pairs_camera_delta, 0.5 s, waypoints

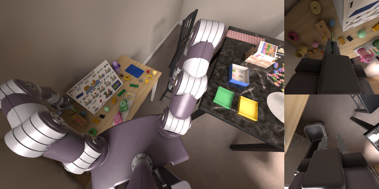R 239 -61 811, 0 46 89, 95 -29 14, 35. L -527 101 762, 0 47 88, 95 -28 15, 8. Base. Camera 939, 0 -46 -89

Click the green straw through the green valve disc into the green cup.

R: position x=+1 y=+0 z=+0 rotation rx=+0.0 ry=-0.1 rz=+0.0 | L: position x=+196 y=-52 z=-12 rotation rx=-0.2 ry=+0.2 rz=-0.1 grip=-8
